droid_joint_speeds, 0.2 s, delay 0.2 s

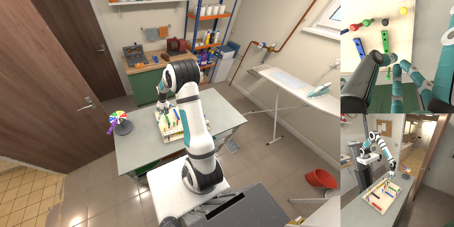R joints 3 38 101 0 41 -33, 602 -31 178, 0 0 -100, 87 49 0, 9, tips 0 -12 146, 113 -37 129, 8 10 147, -7 10 147, -112 -36 130. Torso joints 842. Base. Camera 13 157 933, 58 -25 -78, -39 -92 0

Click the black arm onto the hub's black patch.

[0.50, 0.19, -0.04, 0.04, -0.18, -0.18, 0.95, 0.000, 0.000, 0.000, 0.000, 0.000, 0.000, 0.000, 0.000, 0.000, 0.000, 0.000, 0.000, 0.000, 0.000, 0.000, 0.000, 0.000, 0.000, 0.00]
